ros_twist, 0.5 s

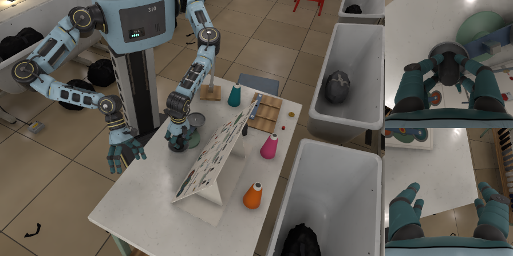R 542 -287 130, 64 -7 -77, 34 -87 36, 106, tips 18 -61 131, 19 61 131, -19 61 131, -19 -61 131. L 505 -59 76, 0 0 -100, -12 99 0, 18, tips 19 17 131, 19 -17 131, -19 -17 131, -19 18 131. Base. Camera 1119 -397 942, -56 37 -74, 52 85 3

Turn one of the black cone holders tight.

right_twist: {linear: {x: 0.000, y: 0.000, z: 0.000}, angular: {x: 0.00, y: 0.00, z: 0.00}}
right_gripper: {position: 0.106}
right_thumb: {thumb_x: 0.000, thumb_y: 0.000, thumb_z: 0.000}
right_index: {index_x: 0.000, index_y: 0.000, index_z: 0.000}
right_middle: {middle_x: 0.000, middle_y: 0.000, middle_z: 0.000}
right_ring: {ring_x: 0.000, ring_y: 0.000, ring_z: 0.000}
left_twist: {linear: {x: 0.001, y: -0.001, z: 0.000}, angular: {x: 0.00, y: -0.01, z: -0.70}}
left_gripper: {position: 0.003}
left_thumb: {thumb_x: 0.000, thumb_y: 0.000, thumb_z: 0.000}
left_index: {index_x: 0.000, index_y: 0.000, index_z: 0.000}
left_middle: {middle_x: 0.000, middle_y: 0.000, middle_z: 0.000}
left_ring: {ring_x: 0.000, ring_y: 0.000, ring_z: 0.000}
cmd_vel: {linear: {x: 0.000, y: 0.000}, angular: {z: 0.000}}
